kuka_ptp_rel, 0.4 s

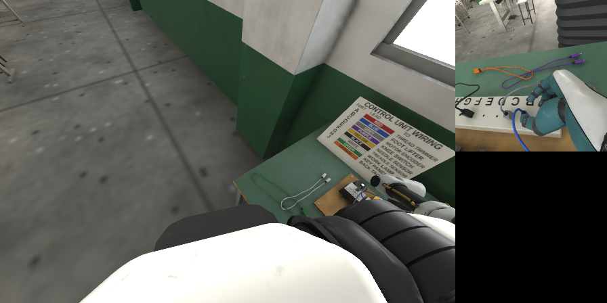R joints -33 64 62 82 -104 -113, -77 -626 120, -73 -21 -64, -19 98 -11, 13, tips 15 27 124, 15 67 125, 6 43 74, -10 40 66, -21 39 60. Torso joints 454. Base. Head -12 57. Camera 56 -22 783, 53 -11 -84, -21 -98 0

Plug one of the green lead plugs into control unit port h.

PTP_REL {A1 -11.41, A2 13.70, A3 8.68, A4 16.37, A5 8.61, A6 8.57}
GRIP(3.6)
SET_thumb({thumb_x 0.1, thumb_y 7.2, thumb_z 0.0})
SET_index({index_x 0.2, index_y -6.7, index_z 0.1})
